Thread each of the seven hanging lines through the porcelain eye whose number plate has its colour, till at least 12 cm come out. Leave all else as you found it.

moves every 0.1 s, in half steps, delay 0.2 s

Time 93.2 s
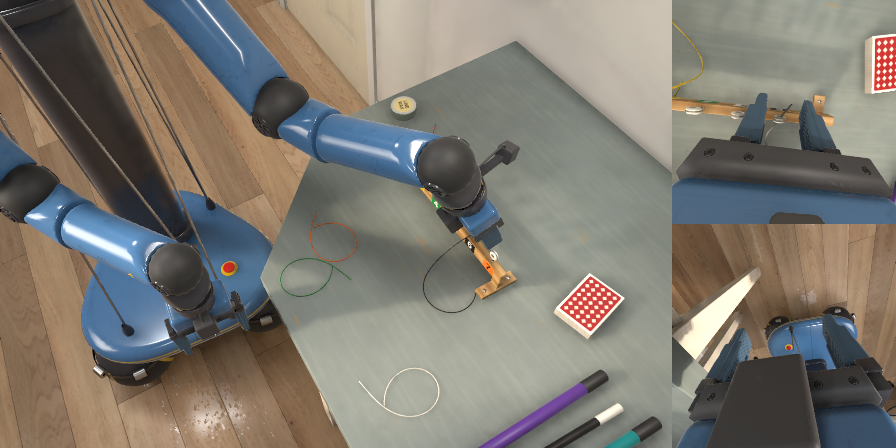C555 R429734357500600500408500461094e361678399 L546702383535592516542500409042e466666425

L500498500500500500500
hold
hold
L498500501500500500460
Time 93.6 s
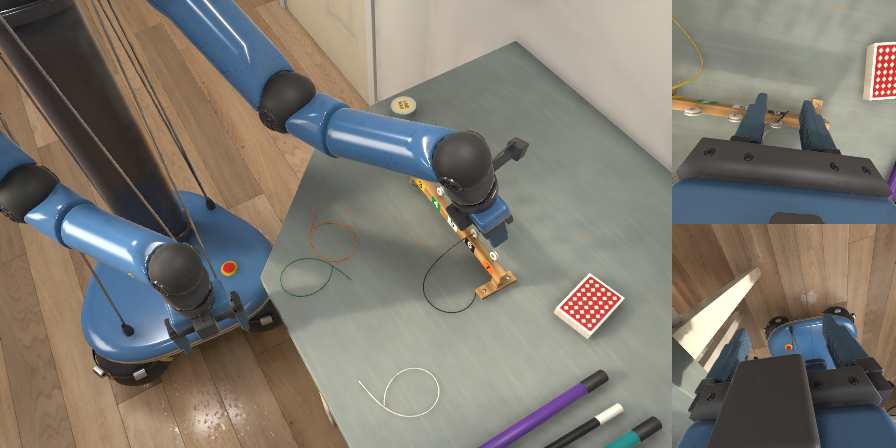C555 R429734357500600500408500461094e361678399 L547701384530594516546500411042e469662424

L498500501500500500460
L500500500500500500460
hold
hold
L500498500500500500470
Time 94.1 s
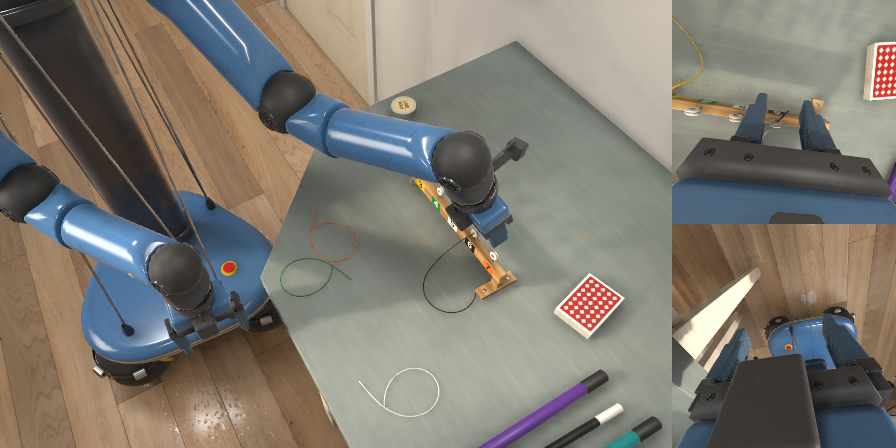C555 R429734357500600500408500461094e361678399 L547701384530594516546500411042e469662424

hold
hold
hold
hold
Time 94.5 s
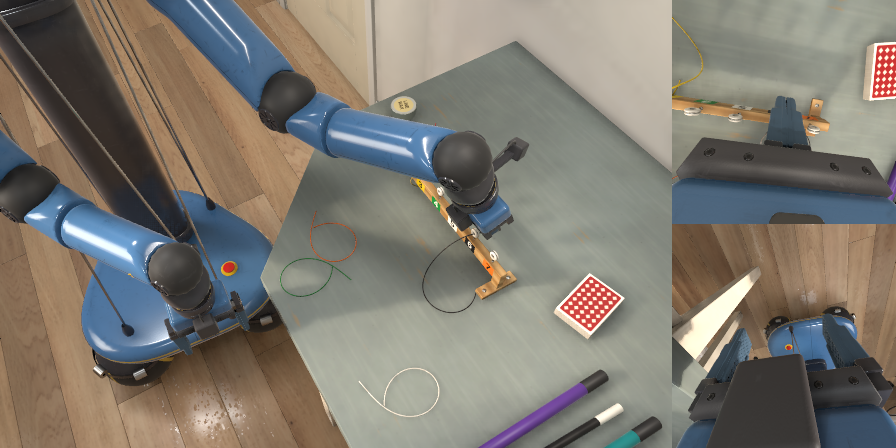C555 R429734357500600500408500461094e361678399 L548701384530594516546500411000e469662424

hold
hold
L514498516
L533496531499498498500
L548506548497496499500
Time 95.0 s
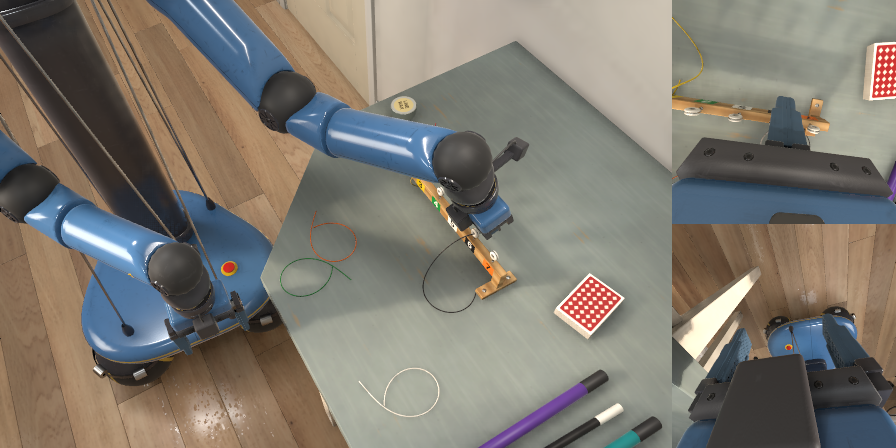C555 R429734357500600500408500461094e361678399 L547701384530594516546500411000e469662424

L555518563497494499500
L556530571497494499500
L553538568499496498500
L548540561499496498500
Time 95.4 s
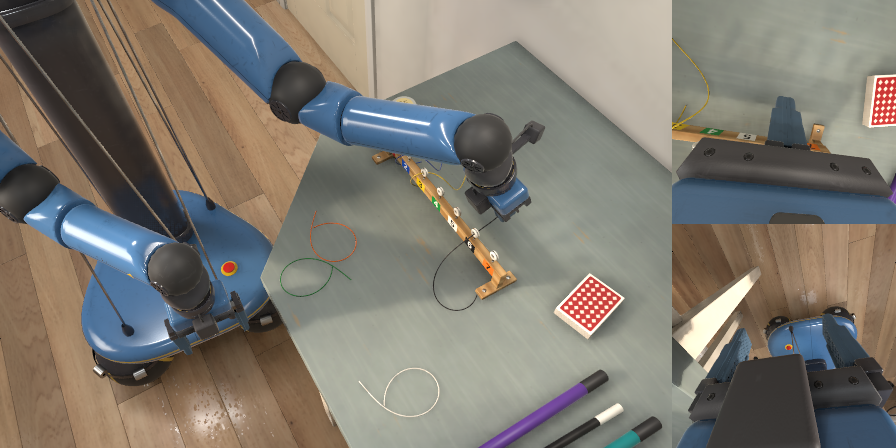C555 R429734357500600500408500461094e361678399 L557703394530594516548499413000e474660428

L540538551497496499534
L530528536497496499500
L519516523
L510504511
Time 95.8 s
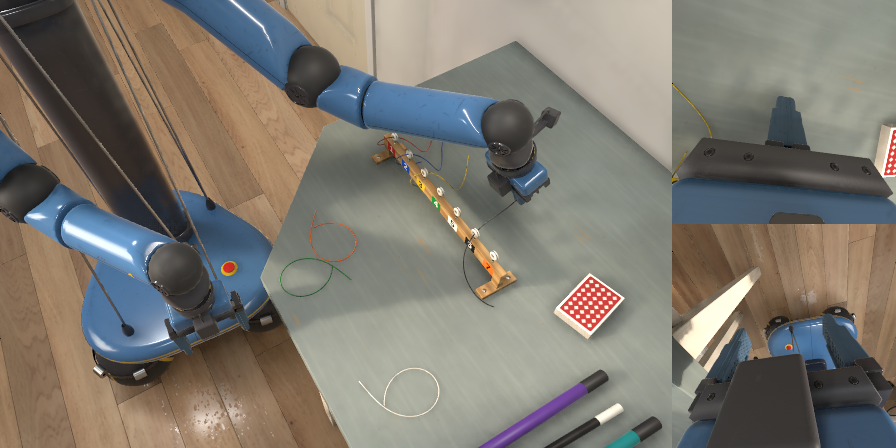C555 R429734357500600500408500461094e361678399 L568712407530594515551498414000e479658435

L507498506
hold
hold
hold
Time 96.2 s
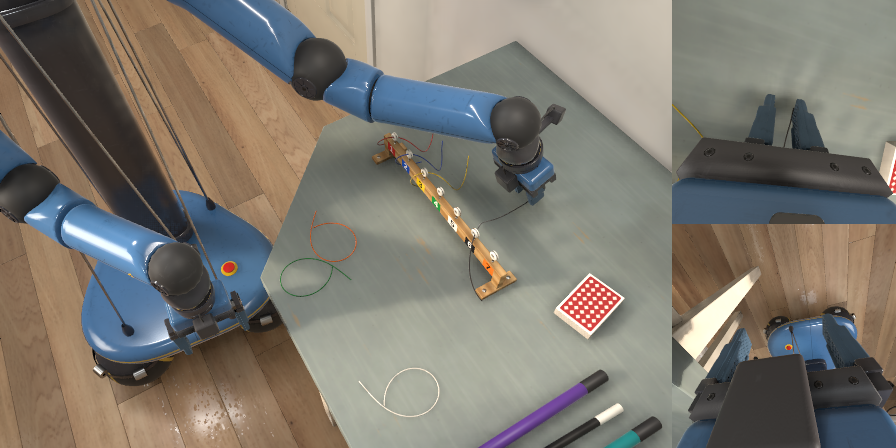C555 R429734357500600500408500461094e361678399 L571714410530594515552497415032e482656436

hold
hold
hold
L498494501500498500482
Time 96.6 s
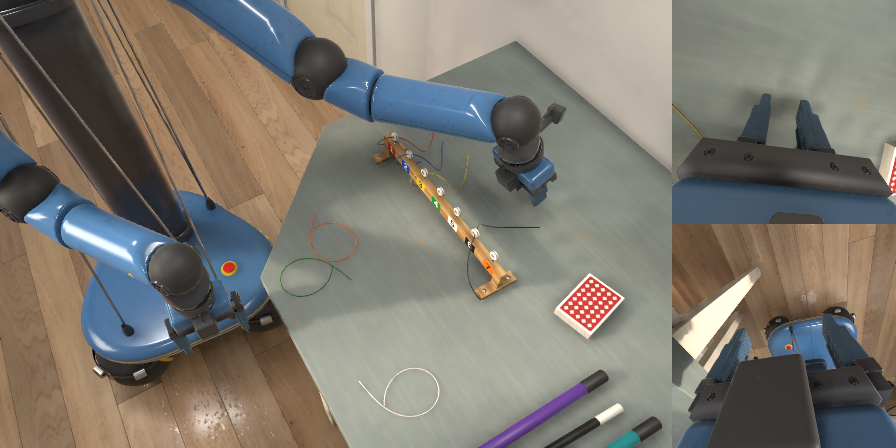C555 R429734357500600500408500461094e361678399 L571714410530594515552497415034e482656436

L493472494
L485446482497494499500
L466430459491480499500
L446426435483468500500
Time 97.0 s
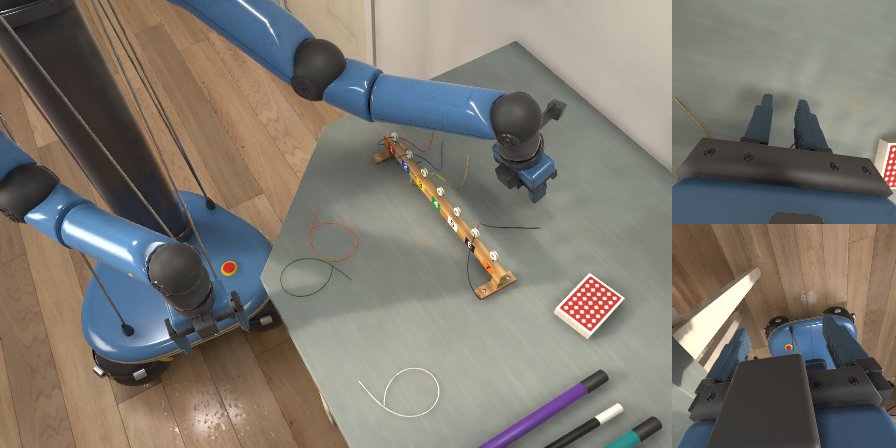C555 R429734357500600500408500461094e361678399 L571711410530594515553497415030e481657436

L433436418481460501500
L426450410482456502500
L422462405480456503500
L422470403480456503500
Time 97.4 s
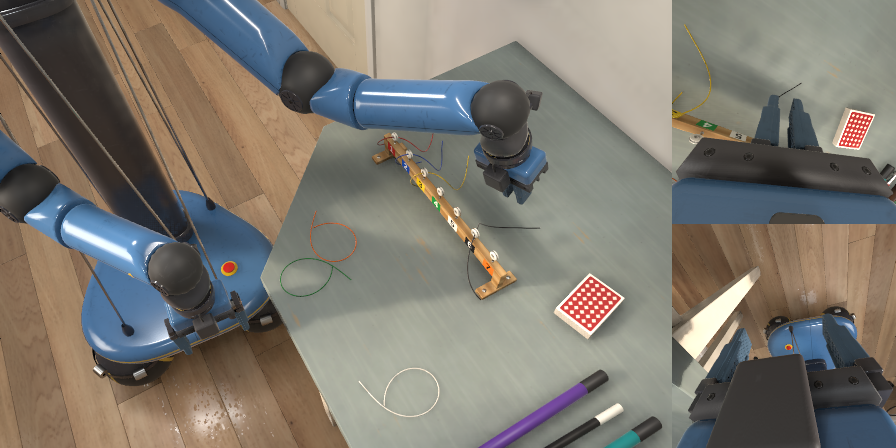C555 R429734357500600500408500461094e361678399 L558695395528595511573487433016e477658431

L420478404481456505500
L419484402481456505500
L419490402482456504500
L418494400483456506500
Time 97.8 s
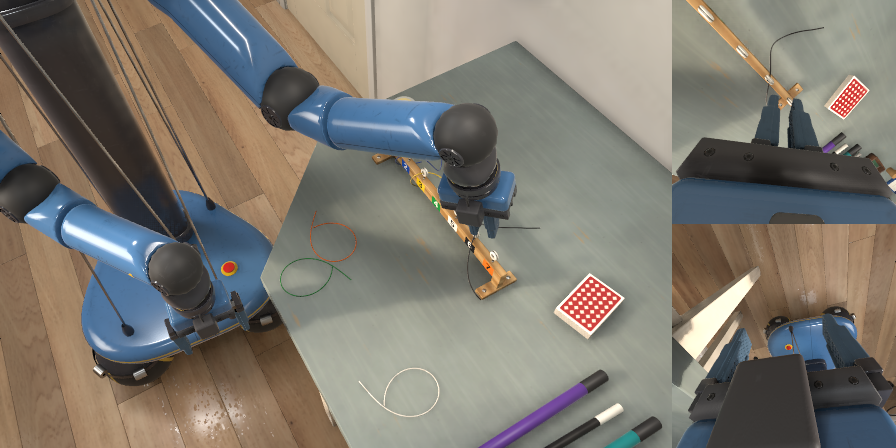C555 R429734357500600500408500461094e361678399 L543689376523597505589481459016e471658421

L421502401483456506500
L421508401483454506500
L420516404484454508500
L422522405484456508500
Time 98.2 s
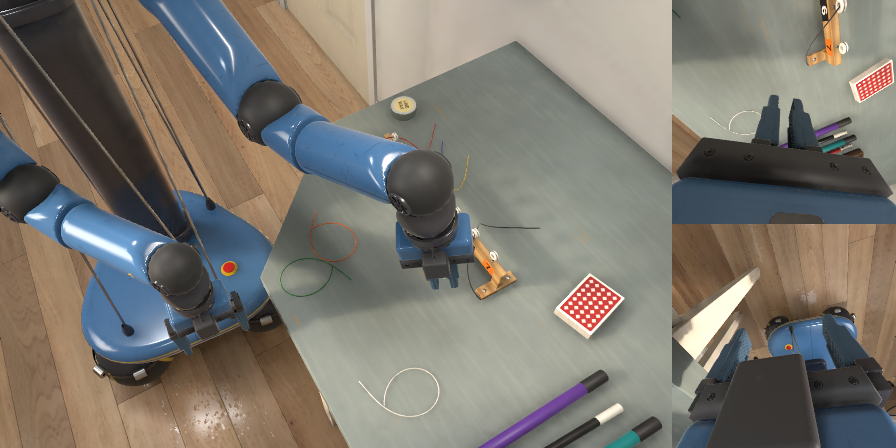C555 R429734357500600500408500461094e361678399 L523688352518598499598482498016e464655412

L425538408484456508500
L429550413485456510500
L442566430485456510500
L460572449486458509500
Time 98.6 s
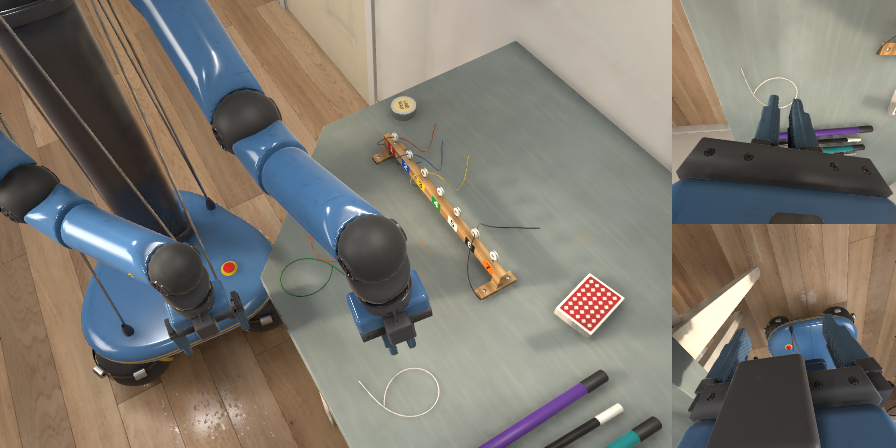C555 R429734357500600500408500461094e361678399 L505695331513599493594490533016e457651403

L477562472488468509500
L495540491491478505500
L502520499494488502500
hold
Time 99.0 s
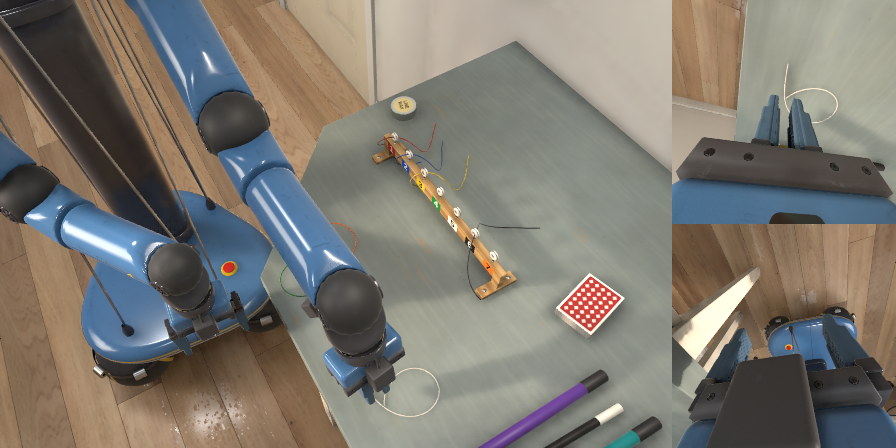C555 R429734357500600500408500461094e361678399 L497709321509599488581500558016e453647398

hold
hold
hold
L493512509505500502497
L487526518508500505500
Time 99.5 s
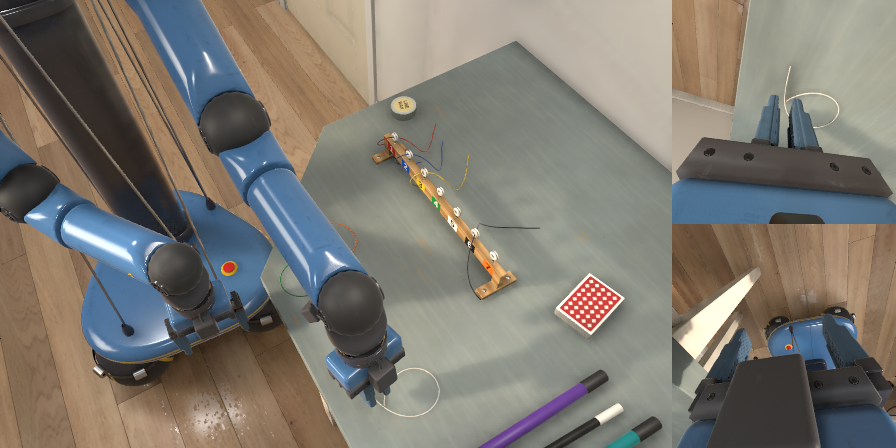C555 R429734357500600500408500461094e361678399 L497711321509599487579501561016e453648399

L485530518509500507500
L485528518508500505500
L491520510505500502500
L495512504503500501500
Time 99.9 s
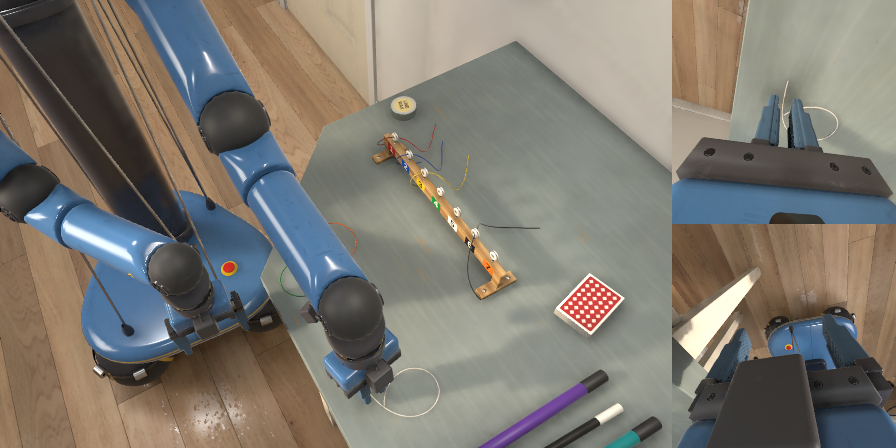C555 R429734357500600500408500461094e361678399 L495715324505600492579501561016e453647398

L500502500
hold
hold
L500502500500500500487
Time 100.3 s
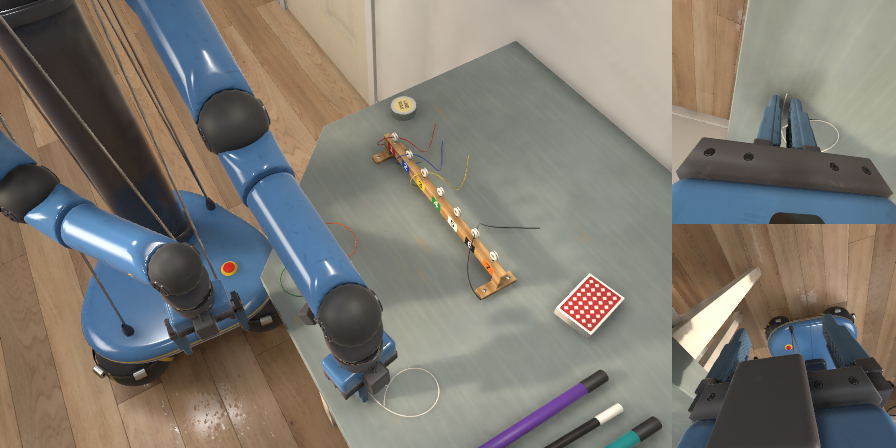C555 R429734357500600500408500461094e361678399 L494718325504600494579500561013e453646397

hold
hold
hold
hold
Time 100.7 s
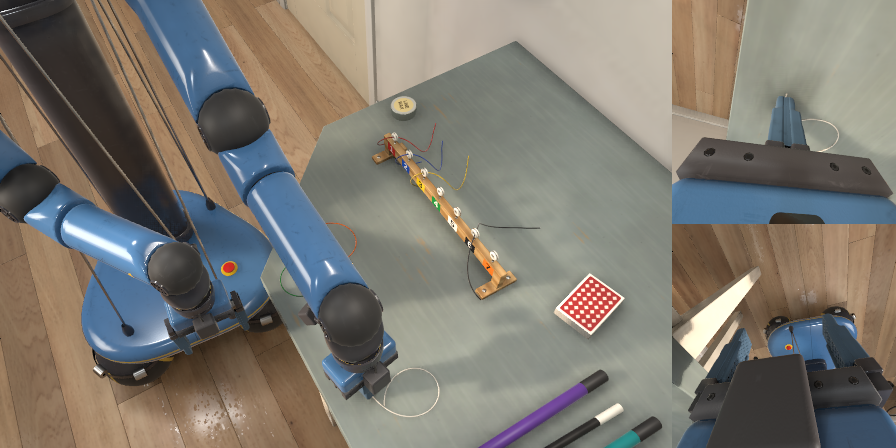C555 R429734357500600500408500461094e361678399 L494718325504600494579500561000e453645397

hold
L498502501500500500513
hold
hold
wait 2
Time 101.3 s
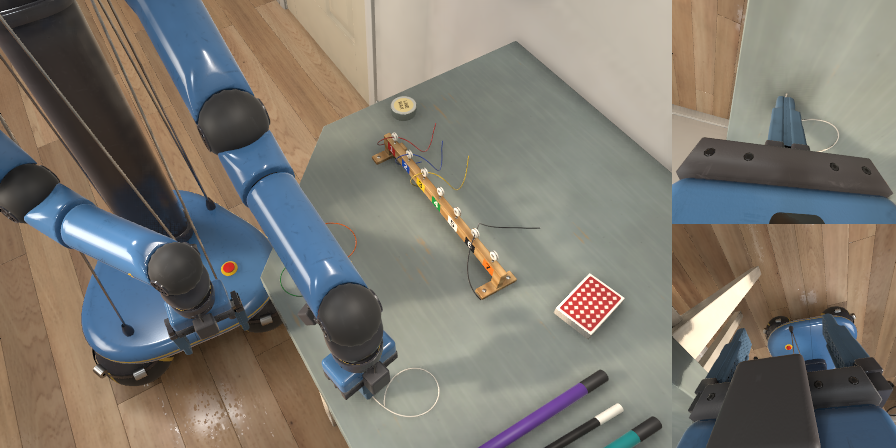C555 R429734357500600500408500461094e361678399 L494718325505600494579500561003e453646398

hold
L496502506503502503500
L488502515508502505500
L488502515508500505500
L493502509
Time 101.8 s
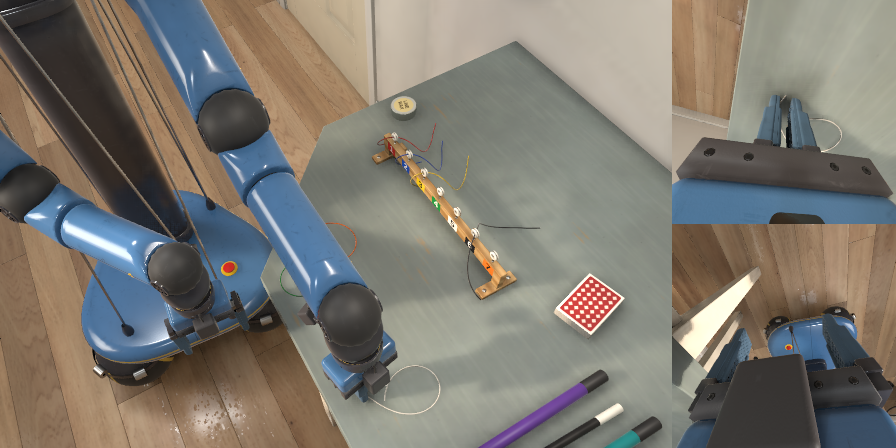C555 R429734357500600500408500461094e361678399 L494718326504600495579500561013e453645397

L497504503
hold
hold
hold
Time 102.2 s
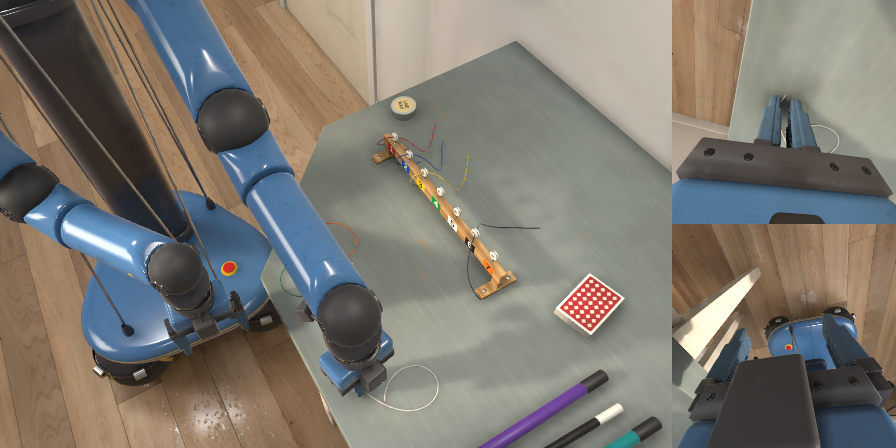C555 R429734357500600500408500461094e361678399 L492718328501600498579500561013e453645397

L498504501501502502487
hold
hold
L501502502
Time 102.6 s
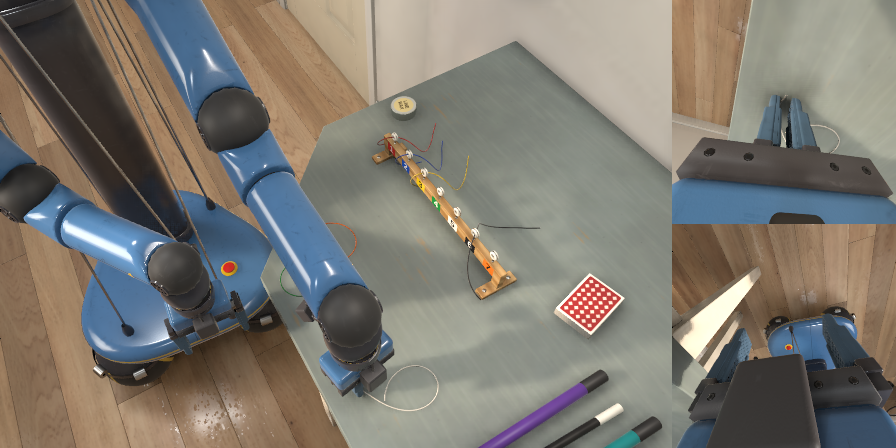C555 R429734357500600500408500461094e361678399 L492718328501600499580500560013e454644397

hold
L501504502
hold
hold
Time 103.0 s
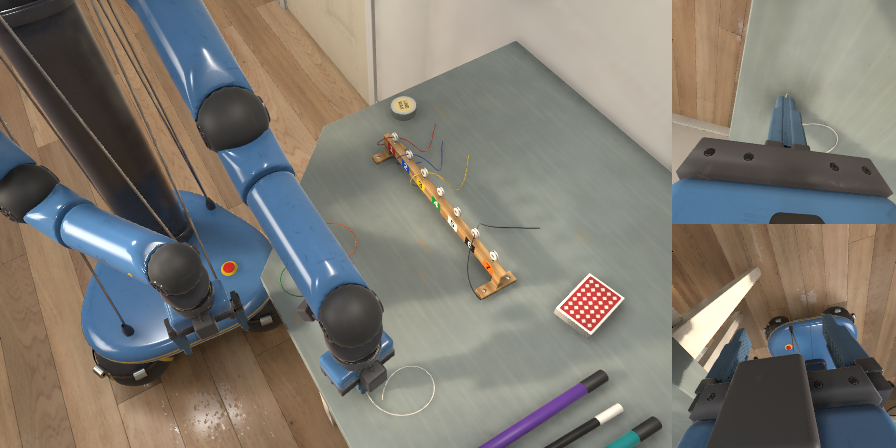C555 R429734357500600500408500461094e361678399 L492718328501600499580500560000e454644397

L495500508
L488496519500502500500
L478496534500504500500
L471496547500506500500
L465498556500508500500
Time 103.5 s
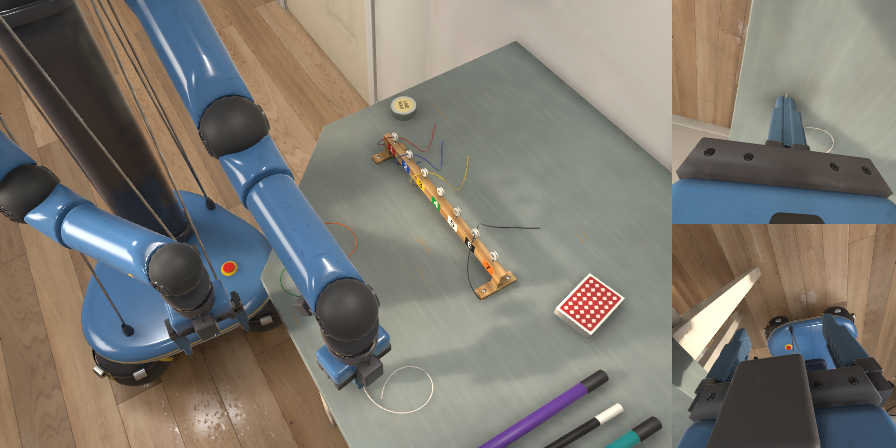C555 R429734357500600500408500461094e361678399 L491718330501600499580500559000e452651400

L462498559502508499500
L464500554502506499500
L469500548500506500500
L478502534
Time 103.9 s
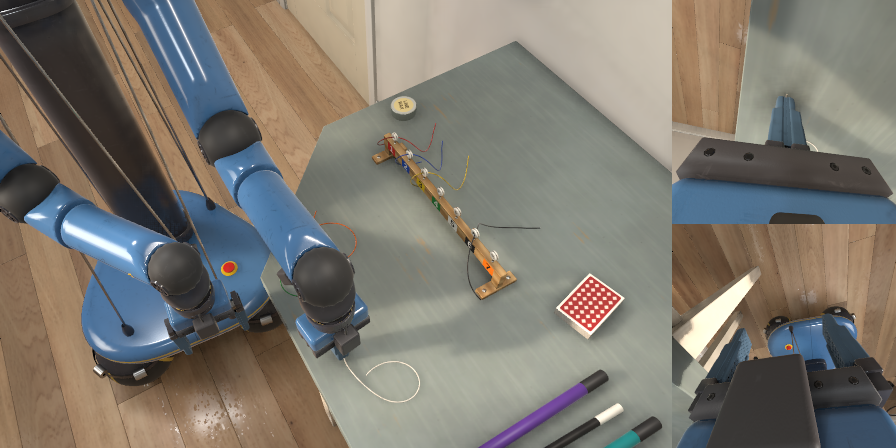C555 R429734357500600500408500461094e361678399 L483718342501600499583500555000e445668411

L486504520501502502520
L493504509
hold
L500500500
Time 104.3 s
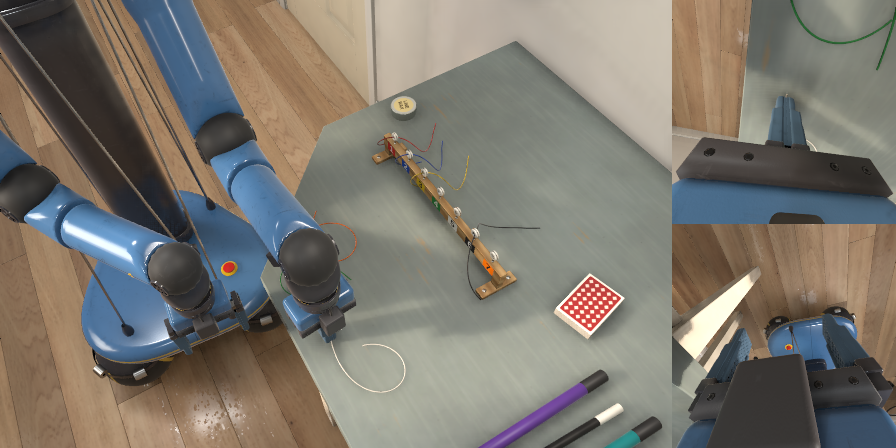C555 R429734357500600500408500461094e361678399 L479718349501600499585500553000e441676418

hold
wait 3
L500494500
L500486500
L504482494
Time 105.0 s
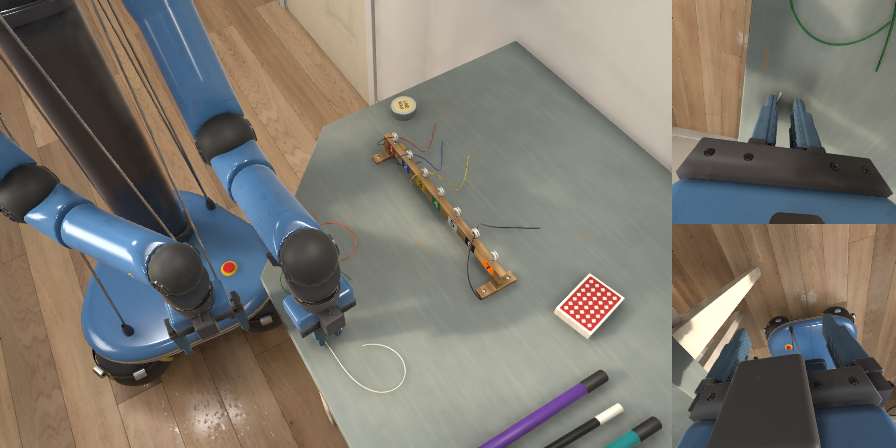C555 R429734357500600500408500461094e361678399 L479718349500600499585500553020e441676418

L507482489
L505488492
hold
hold
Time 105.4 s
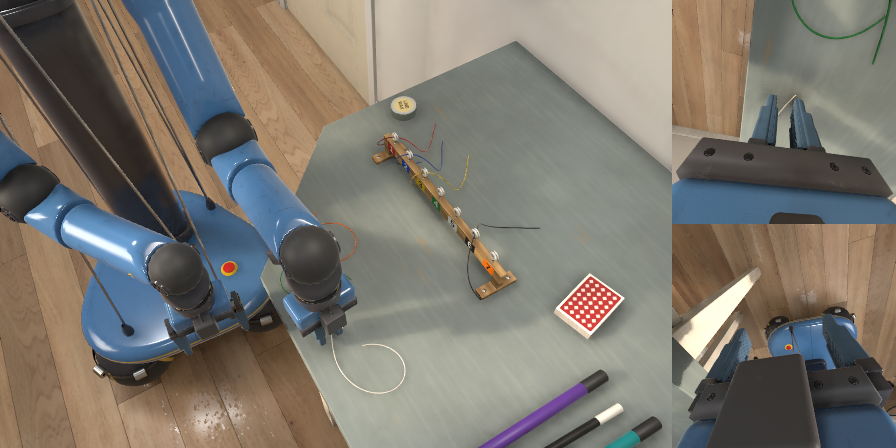C555 R429734357500600500408500461094e361678399 L480715348500600499585500553020e442674417

hold
L505506479500510500496
L513512459500520500500
L516514451499524498500
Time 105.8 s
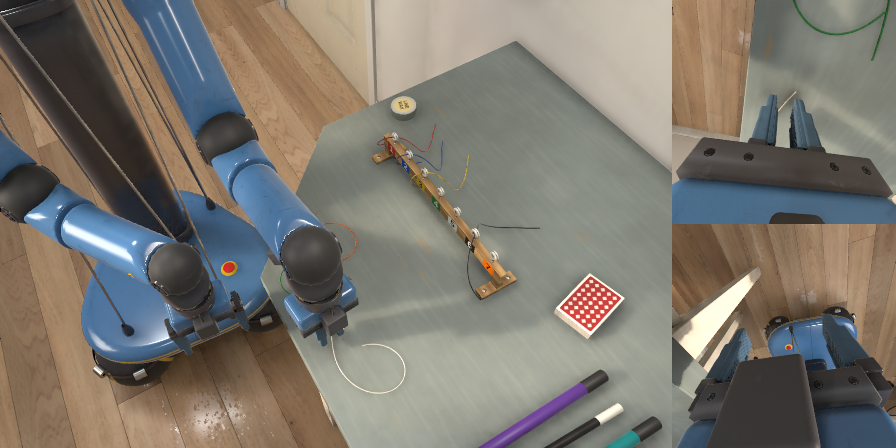C555 R429734357500600500408500461094e361678399 L480715347500600499585500552020e442674416

L515514454499522498500
L509510473500514500500
L504508492
hold
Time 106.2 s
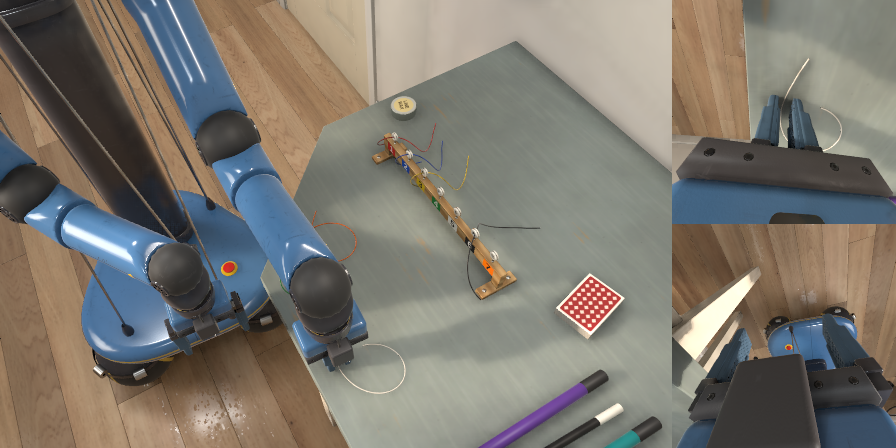C555 R429734357500600500408500461094e361678399 L483718337501600499593500537016e445666409

hold
hold
L500502500500500500484
hold
hold
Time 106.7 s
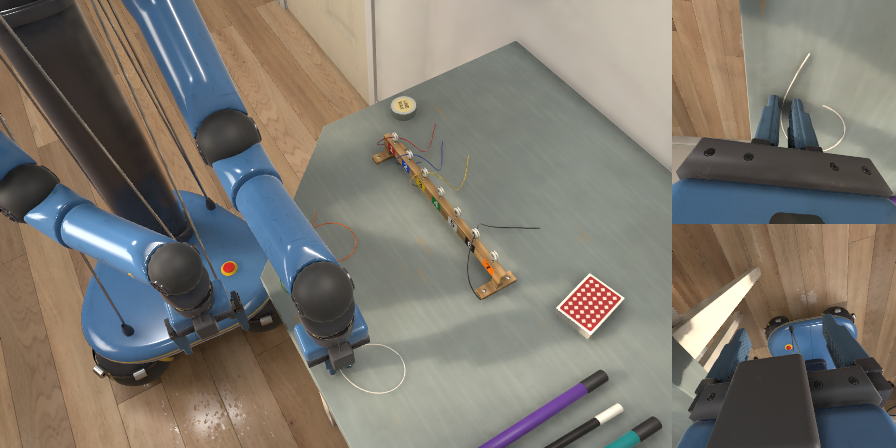C555 R429734357500600500408500461094e361678399 L484719336500600499593500537016e446664408

hold
hold
hold
hold
hold
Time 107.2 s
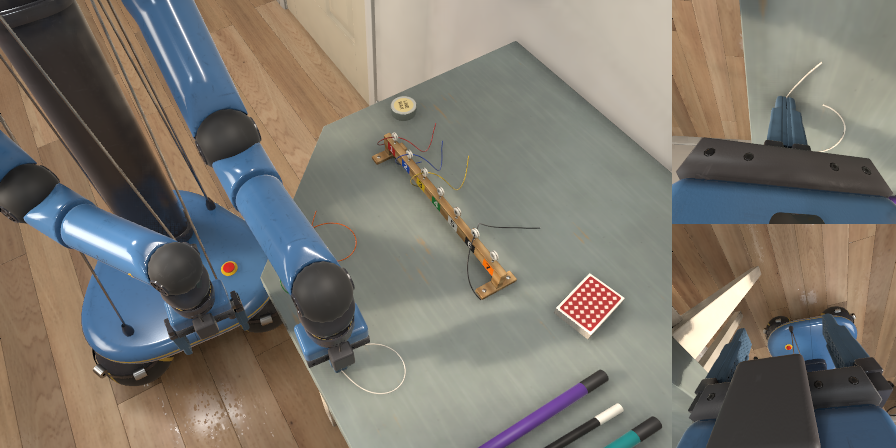C555 R429734357500600500408500461094e361678399 L484719336500600499593500537000e446664408

hold
hold
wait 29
R500494500 L500496500
R500480500e500482500 L500482500e499484503
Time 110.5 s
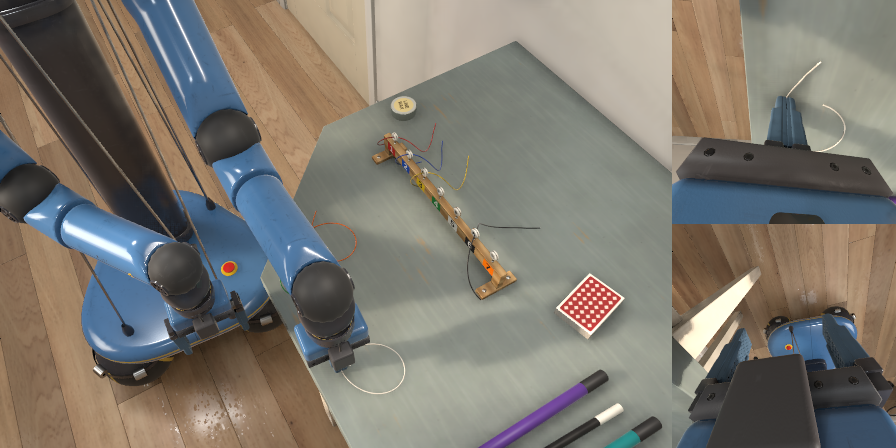C555 R429734357500600500408500461094e361678399 L484719336500600499593500537000e446664408

R500464500e500464500 L500464500e498466501
R500452500e500456500 L500452500e500458500
R499452503e500460500 L499452503e500460500
R498458501e500460500 L499458503e500462500
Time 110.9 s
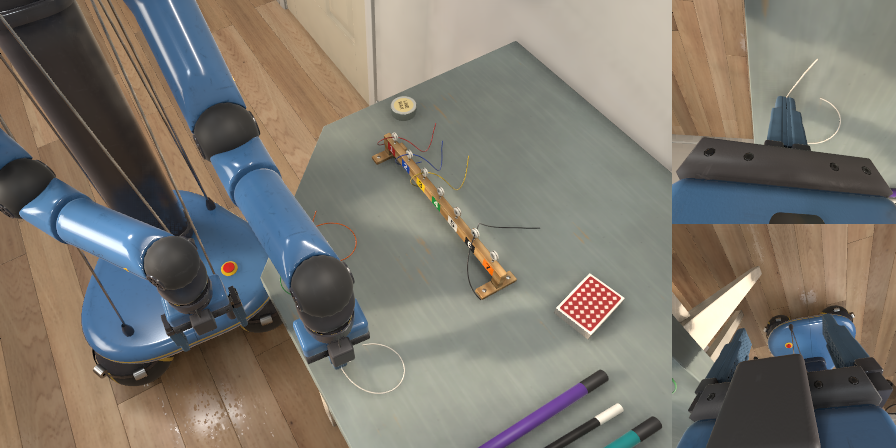C555 R429728357500600500408500461094e361675399 L484713336500600499593500537000e446661408

R500472500e500460500 L500472500e498462501
Re500476500 Le500476500
L500498500
hold
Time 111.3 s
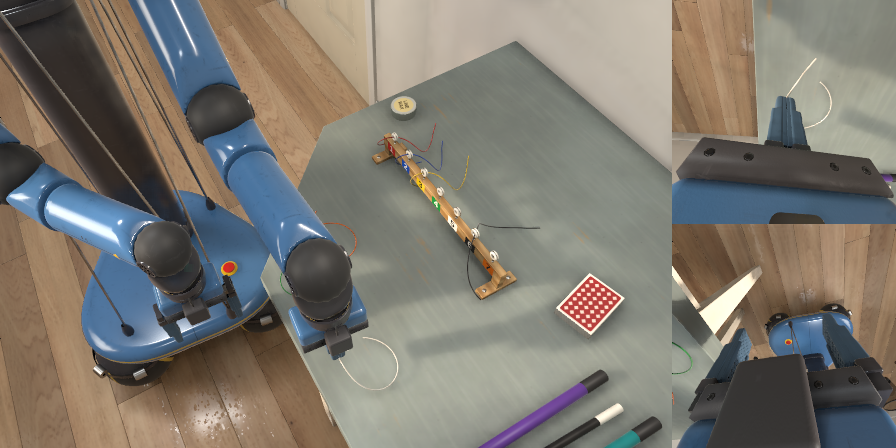C555 R429720357500600500408500461094e361666399 L484706337501600499593500537000e446652408

hold
hold
L504498518503514501500
L513498540507530502500
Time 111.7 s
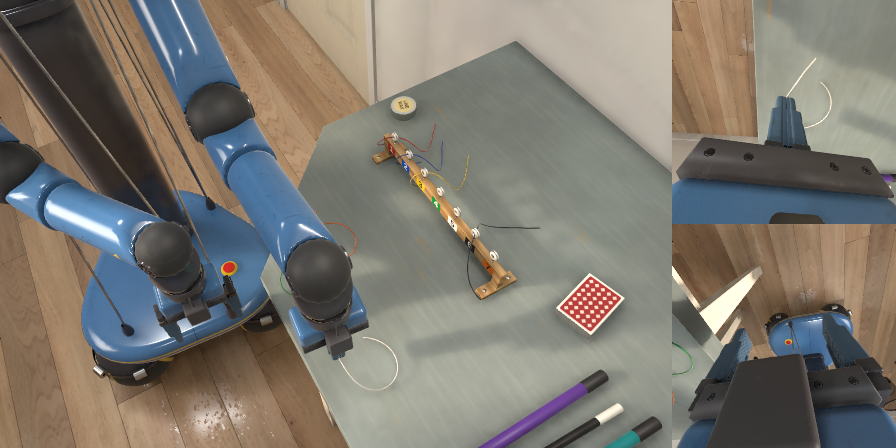C555 R429720357500600500408500461094e361665399 L484706336500600499593500537000e446651408

L524500570513548501500
L534498592518564502500
L544498601522568501500
L554498599523568498500
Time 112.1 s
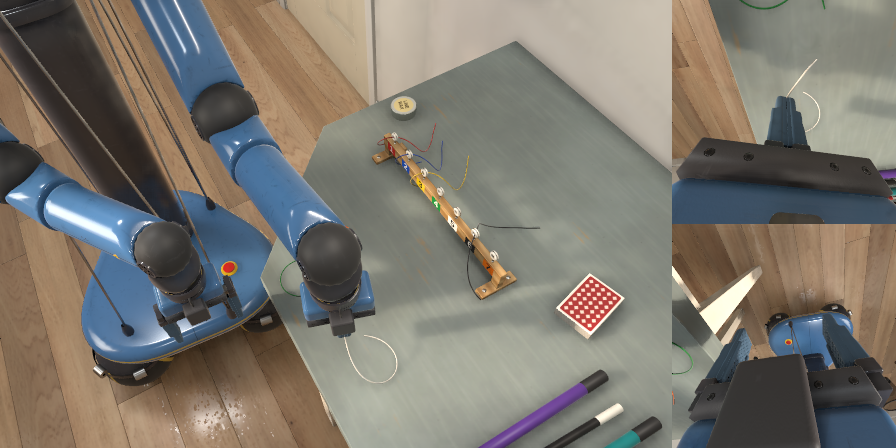C555 R429720357500600500408500461094e361665399 L488705348500600506600499509000e447654412

L565498595521564494500
L575498592521558492500
L579500586520552490500
L575500575517544489500
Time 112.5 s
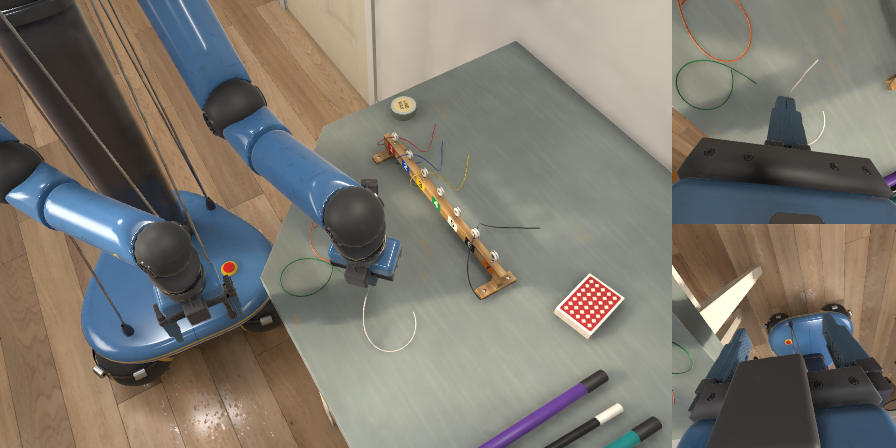C555 R429720357500600500408500461094e361665399 L501705369509598519592499460000e448661420

L556498554512532491500
L535498532507520495500
L516498513
L503498503501502497500
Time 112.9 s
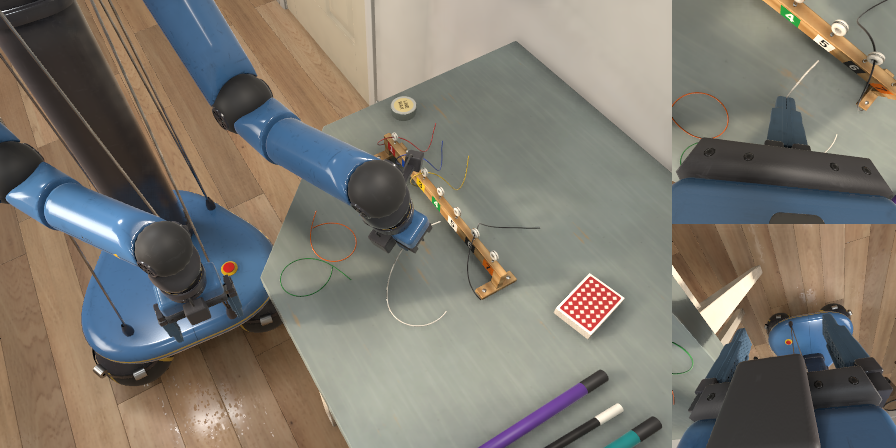C555 R429720357500600500408500461094e361665399 L515705383521594525576500435000e450664427

hold
L500500500
L503500501500498500500
L510500505500494500500
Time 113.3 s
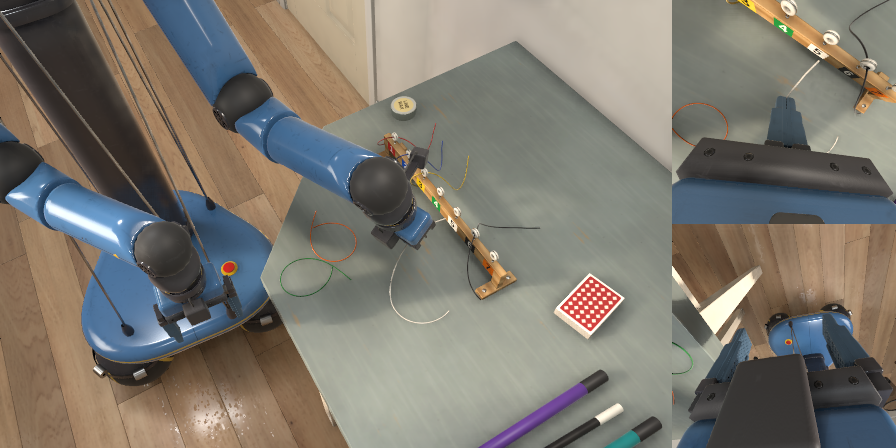C555 R429720357500600500408500461094e361665399 L516705384523594525574500433000e450665428

L520500508500490500500
L521500509
L515498507500498500500
L515498505
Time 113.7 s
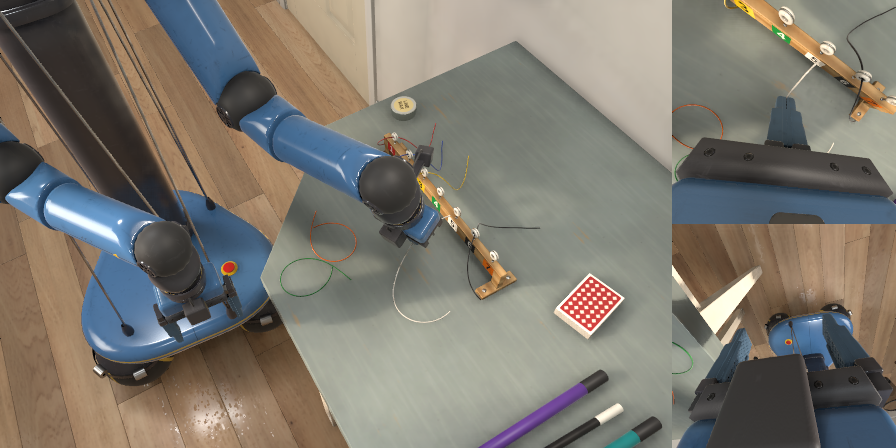C555 R429720357500600500408500461094e361665399 L519705385522594526577500436000e452663427

L516498509501504497500
L520500518508526493500
L521502528514550486500
L526500529515562482500
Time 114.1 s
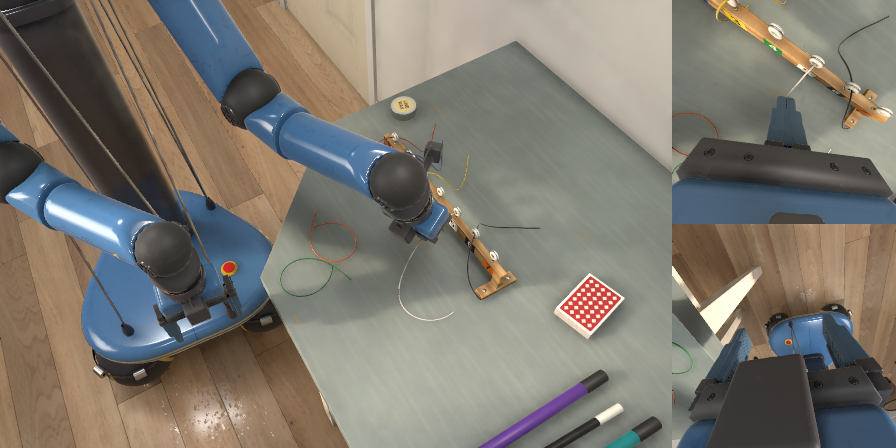C555 R429720357500600500408500461094e361665399 L522705387523594527577500436000e454662428

L528496524513564478500
L527494516511558479500
L522494509508548482500
L514496503502528489500
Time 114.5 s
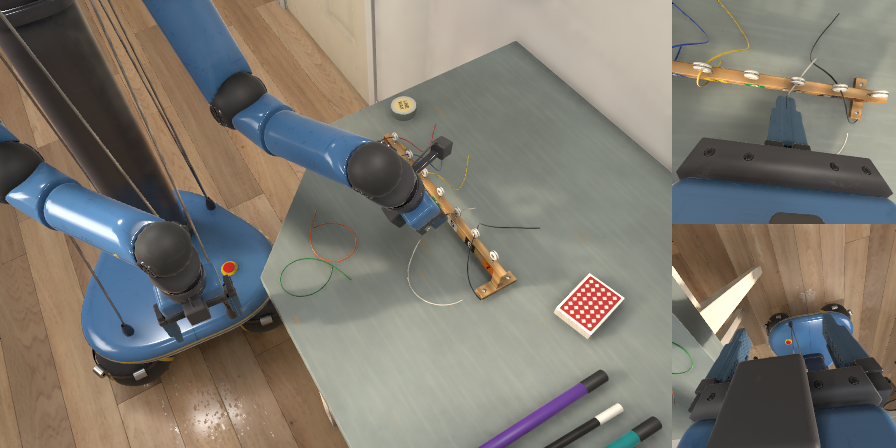C555 R429720357500600500408500461094e361665399 L529705393548586520538500407000e447670436

hold
hold
hold
L500500500500500500540
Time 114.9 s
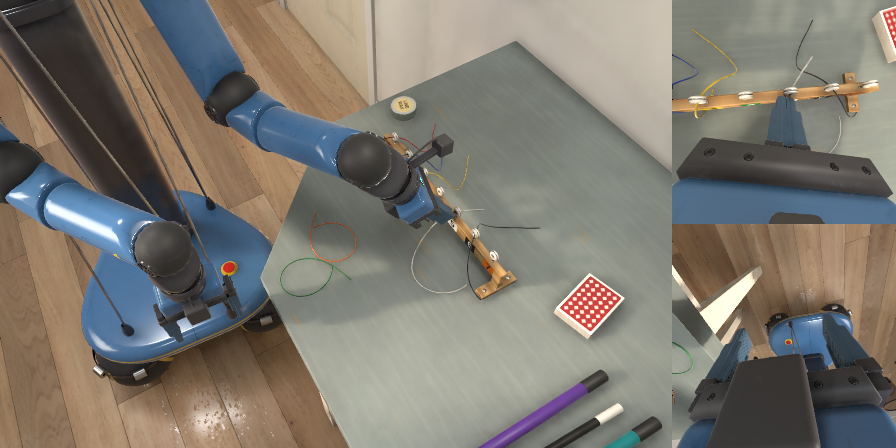C555 R429720357500600500408500461094e361665399 L531704393556582512521500402000e442674441

L500500500500500500540
L500500500500500500540
L500498500500500500540
L500498500500500500538
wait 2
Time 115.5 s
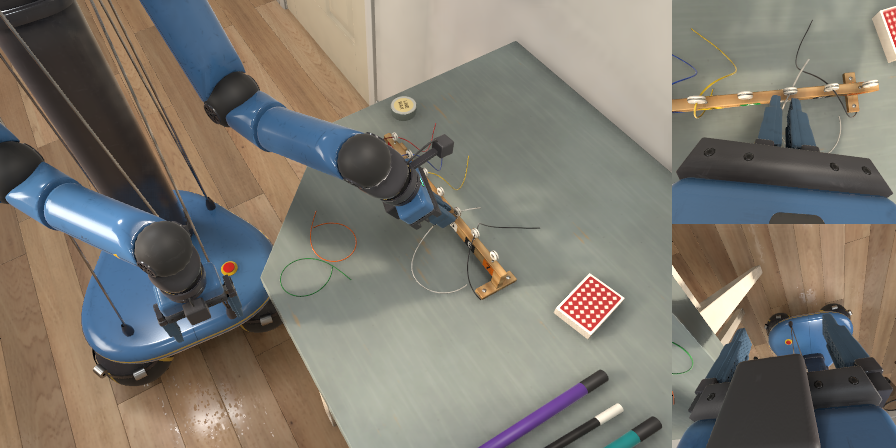C555 R429720357500600500408500461094e361665399 L531704393556582512521500402019e442674441

hold
L500498500501498502500
L511492502497490510500
L527486503494482517500
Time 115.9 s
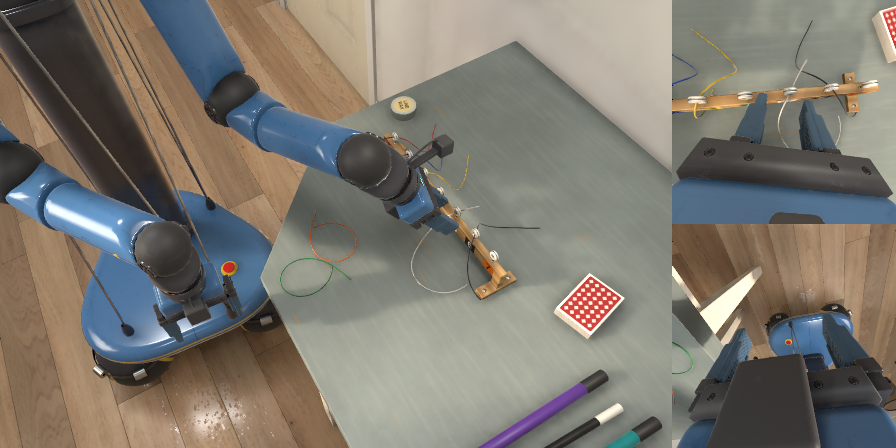C555 R429720357500600500408500461094e361665399 L531704393556582512521500402043e442674441

L532486505492478520500
L532490505491476522500
L530494506491478522500
L527494505492480520500
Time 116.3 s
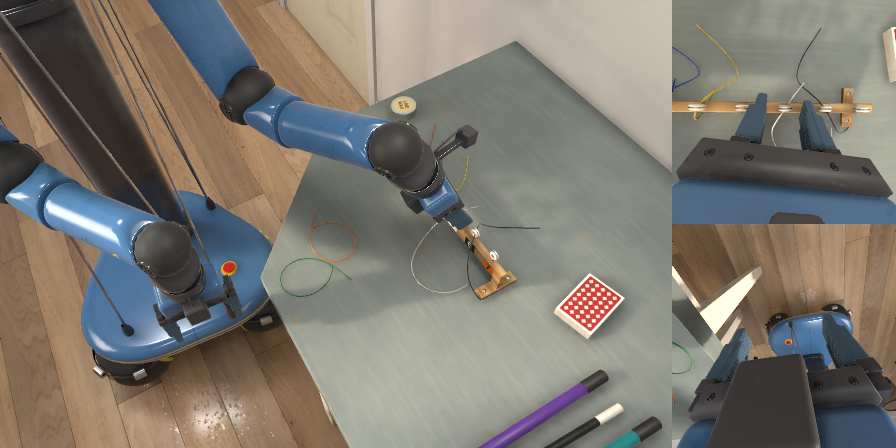C555 R429720357500600500408500461094e361665399 L537702394543589515535499406043e451668436

L516496503496486512500
hold
hold
hold
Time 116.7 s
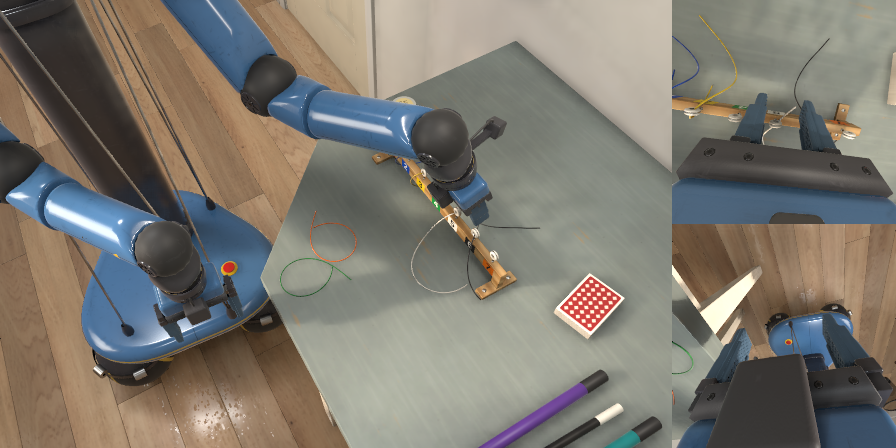C555 R429720357500600500408500461094e361665399 L542701395530594516546500411043e461661433

hold
L501500497500500500480
L504500494500500500460
L502498495500500500460
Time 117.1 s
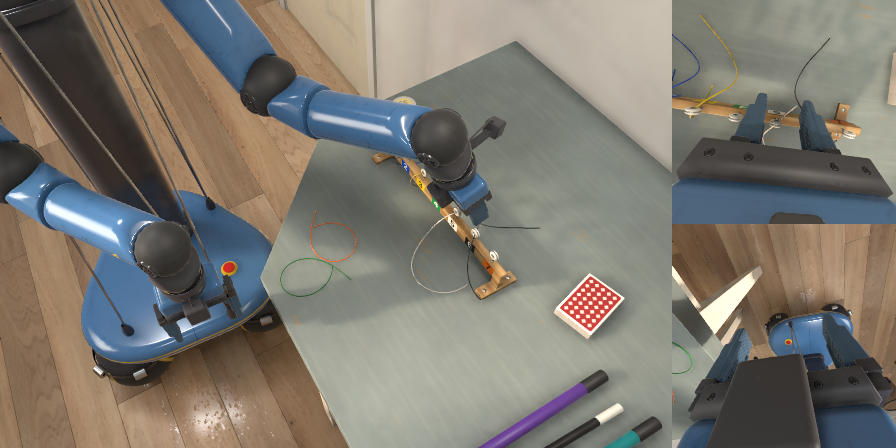C555 R429720357500600500408500461094e361665399 L542701395530594516546500411043e461661433

L499498498500500500460
hold
L501500502500500500472
hold
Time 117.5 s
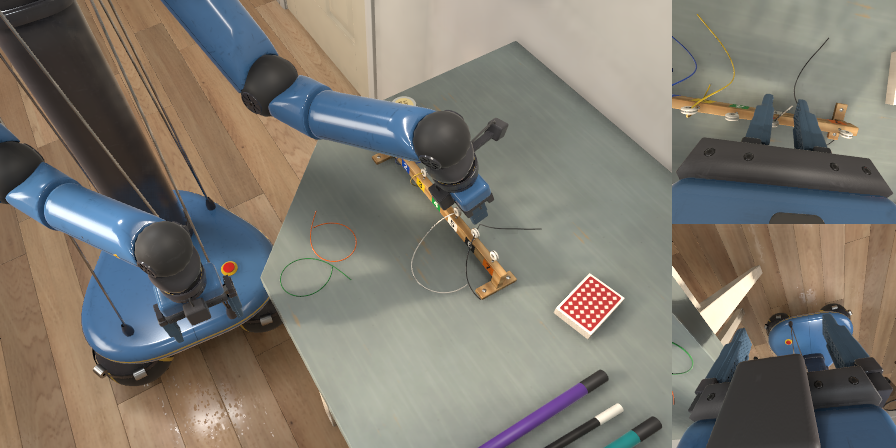C555 R429720357500600500408500461094e361665399 L542701394530594516546500411021e462660432

L500500500
hold
hold
hold
L501498502
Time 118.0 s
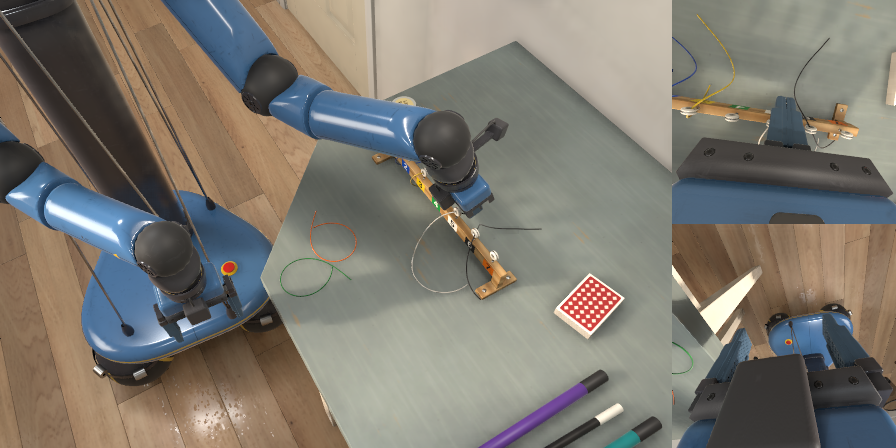C555 R429720357500600500408500461094e361665399 L542701394530594516546500411000e462660432

L517500511
L535504521
L553514534
L565526542
L566536546
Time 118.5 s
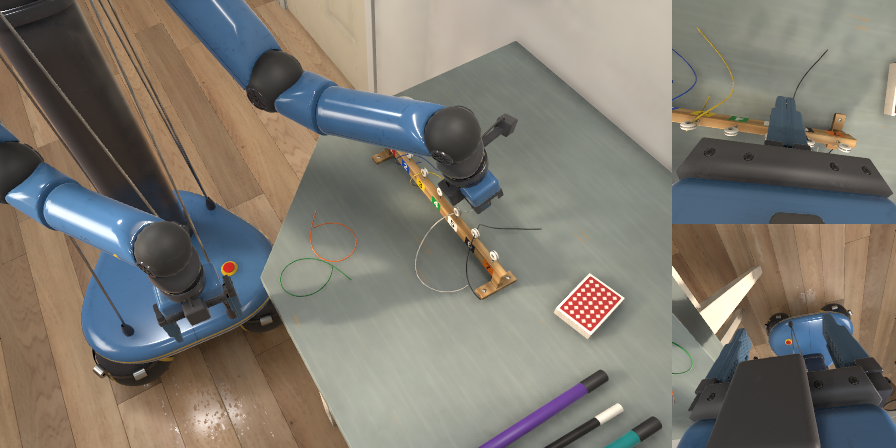C555 R429720357500600500408500461094e361665399 L546702396530594516546501411000e464658433

L563538543
L560538540499502498500
L555534533499502498534
L541524523
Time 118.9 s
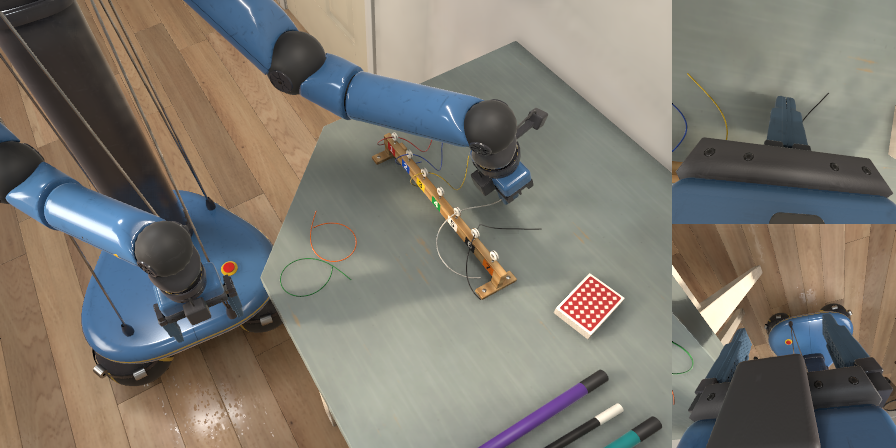C555 R429720357500600500408500461094e361665399 L562710406530594516546501411000e473652435

L525514514
L514504508
L508496504
hold
